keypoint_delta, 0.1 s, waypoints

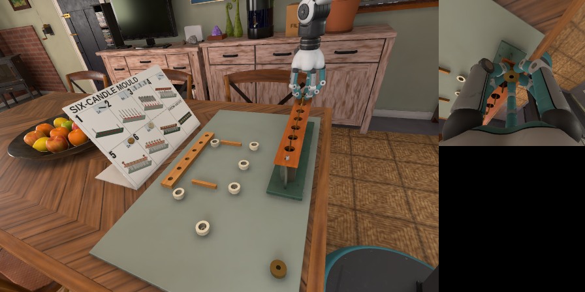R 264 311 733, 0 100 0, 64 0 -77, 25, tips 0 -19 146, 18 -6 146, 11 17 146, -13 17 146, -20 -7 146. Base. Camera 455, -7 56 83, 99 12 0

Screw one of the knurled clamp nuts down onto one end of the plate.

R500496500497500504503500496t500499500i501500500m500499500r500501500l499500500 B501500500
